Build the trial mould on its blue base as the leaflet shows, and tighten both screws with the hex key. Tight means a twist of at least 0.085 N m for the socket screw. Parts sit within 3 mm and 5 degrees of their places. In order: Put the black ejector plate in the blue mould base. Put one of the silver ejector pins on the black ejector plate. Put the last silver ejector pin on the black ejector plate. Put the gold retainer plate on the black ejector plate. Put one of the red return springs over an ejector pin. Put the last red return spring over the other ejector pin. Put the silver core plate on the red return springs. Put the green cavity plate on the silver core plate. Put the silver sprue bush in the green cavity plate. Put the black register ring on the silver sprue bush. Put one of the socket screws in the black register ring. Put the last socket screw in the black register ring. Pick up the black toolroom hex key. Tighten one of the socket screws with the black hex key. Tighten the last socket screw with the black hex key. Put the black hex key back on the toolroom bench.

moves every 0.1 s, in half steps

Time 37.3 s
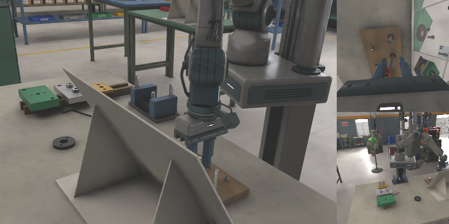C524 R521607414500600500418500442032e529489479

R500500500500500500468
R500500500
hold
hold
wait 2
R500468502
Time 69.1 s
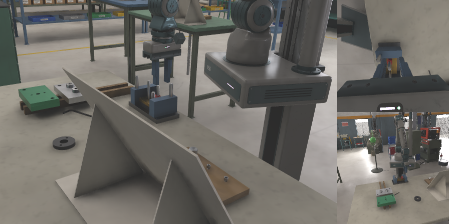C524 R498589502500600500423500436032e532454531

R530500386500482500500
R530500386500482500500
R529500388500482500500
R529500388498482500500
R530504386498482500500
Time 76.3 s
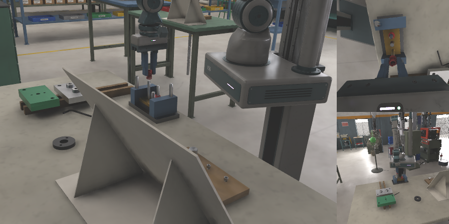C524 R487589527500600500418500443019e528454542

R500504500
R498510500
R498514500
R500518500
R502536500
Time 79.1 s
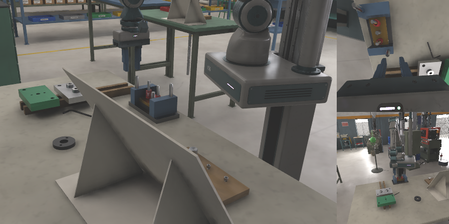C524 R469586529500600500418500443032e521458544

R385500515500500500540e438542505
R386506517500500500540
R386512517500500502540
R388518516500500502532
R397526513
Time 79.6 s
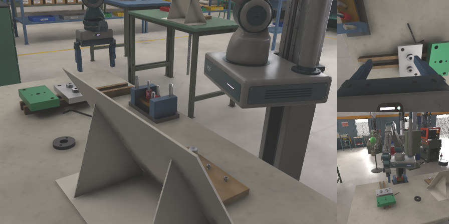C524 R439588533500600500418500442106e503471546

R408532511
R424542511
R441552508
R462560506
R479558504
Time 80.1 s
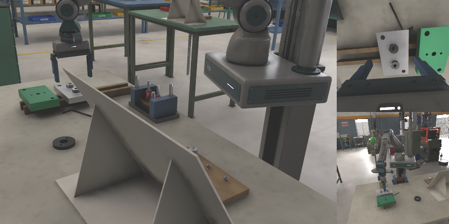C524 R421600535501600500418500442106e490488547

R494538501
R498514500
hold
hold
R500522500
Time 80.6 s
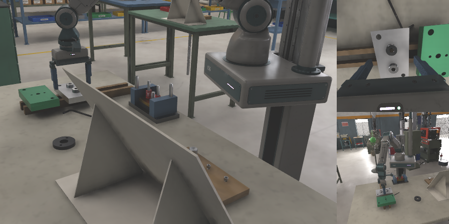C524 R420605535500600500418500442106e488491547

R502540500
R502534500
R500514500
hold
hold
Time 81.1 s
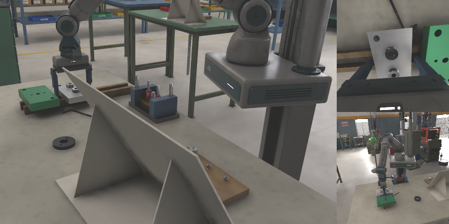C524 R420611535500600500418500442106e486495547

R500500502500500500472
hold
hold
hold
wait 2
R504466499
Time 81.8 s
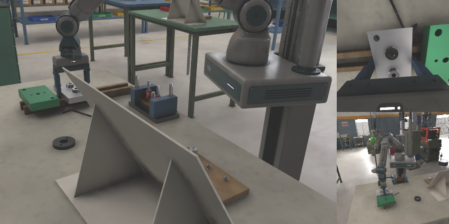C524 R420611535500600500418500442090e486495547

R515432495
R539406490
R568404486
R588420481e570410488
R598440480e573418484
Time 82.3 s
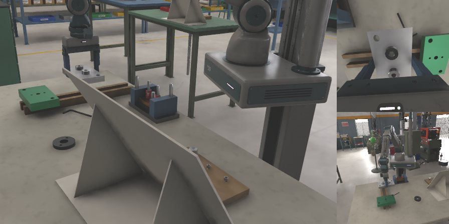C524 R432592533500600500418499442090e498476547

R607458477
R611466476
R616474475
R616480475
R616486475
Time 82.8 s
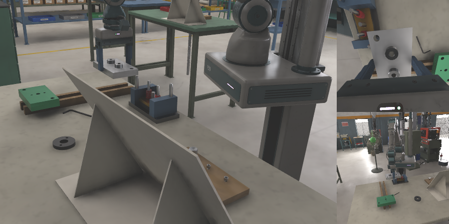C524 R461585527499600500418499443090e517460544

R615488477
R613492477
R607498477
R577510481
R545520491
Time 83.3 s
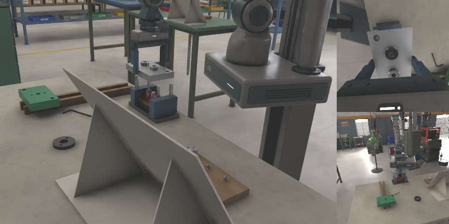C524 R488585521499600500418499442090e532452541

R517516497
hold
hold
hold
R500500500
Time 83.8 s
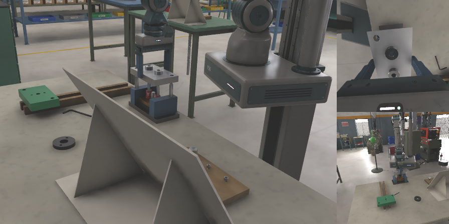C524 R491587521500600500418500443090e531453540

R500504498
R500508498
R500512500
R500522502
R500534500
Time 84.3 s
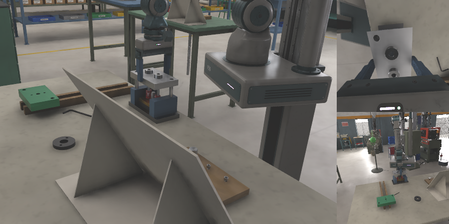C524 R491591521500600500418500442090e527455539

R500540500
R500538500
R500524500
R500510500
hold
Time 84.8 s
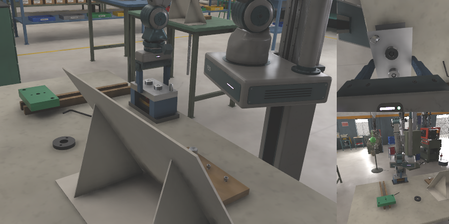C524 R491600521500600500418500442090e519459536

hold
hold
R500502500500500500514
hold
hold
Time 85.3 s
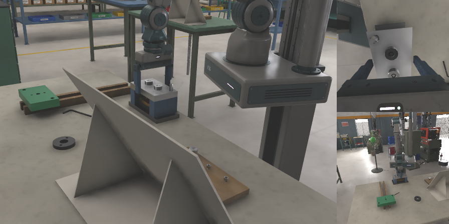C524 R490600521500600500418500442104e519460536

hold
hold
hold
R500472500
R500448502
R490448516
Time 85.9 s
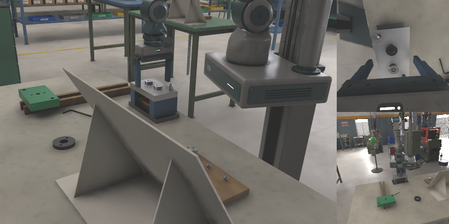C524 R490594521500600500418500442104e524457538

R475466532
R448482555
R428492569500500500503e476512536
R414498570e462520533
R404500560e455526529
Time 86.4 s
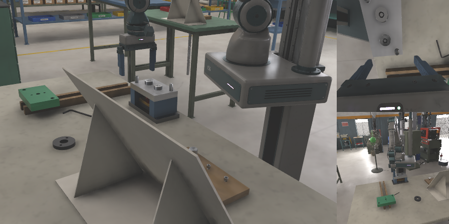C524 R474590536500600500418500443107e522457547

R397500546
R392500531
R389500514
R387500501
R388500487
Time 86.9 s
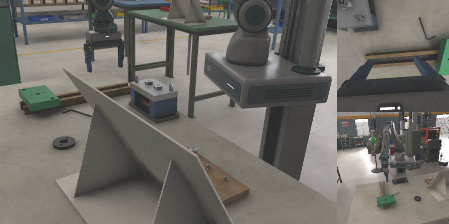C524 R445590541501600500418500442107e507468551

R390502477
R392504467
R394506462
R397508454
R400512451
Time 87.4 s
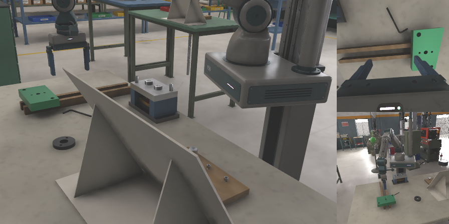C524 R417592531501600500418501442107e492485547

R410516451
R421518455
R433522460
R441526461
R455538470
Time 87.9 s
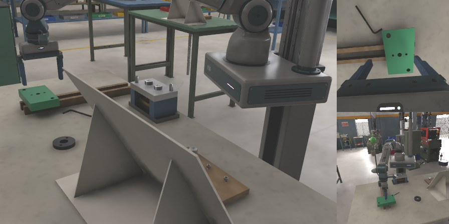C524 R399598519501600500418501442107e480509539

R471544482
R487530493
R495510497
hold
hold
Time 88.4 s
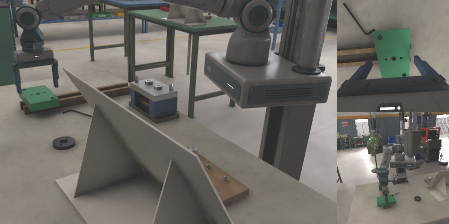C524 R396603518500600500418500442107e478519536

R498516500
R498532500
R498540500
R498536500
R498524500
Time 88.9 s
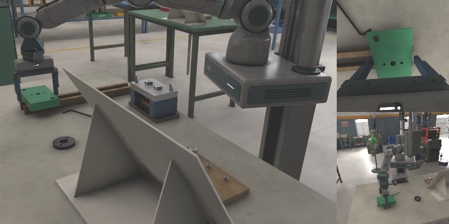C524 R395611518500600500418500442107e477524536

R500514500
hold
hold
hold
R500500500500498500471
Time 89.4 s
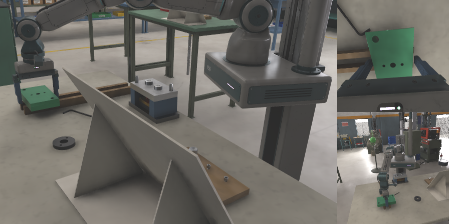C524 R395612518500600500418500442106e477525536

hold
R500498500500500500500
hold
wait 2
R506466501
R516434501
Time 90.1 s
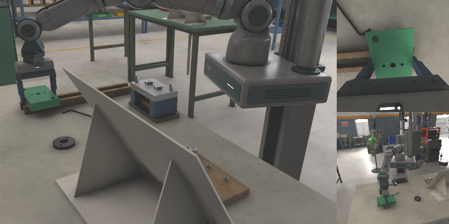C524 R396611518500600500419501442090e477523536

R541408500
R569408500e543362507
R591422503e556358506
R602440503
R609456504
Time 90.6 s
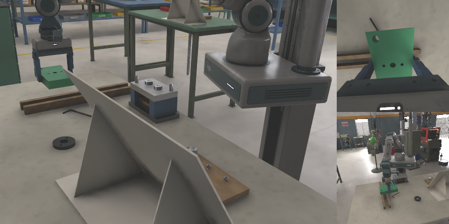C524 R414592518500600500419500442090e489491538

R612464503
R614470503
R614476503
R614480503
R614484503
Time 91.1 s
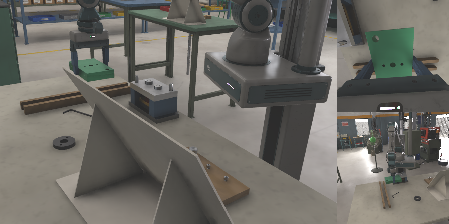C524 R443586519500600500418500442090e506469540

R616486502
R616488502
R614490501
R614492503
R614496503
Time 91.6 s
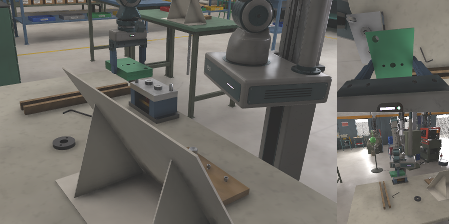C524 R473584520500600500418500442090e524456541

R605500504
R577510502
R545518501
R518514500
hold
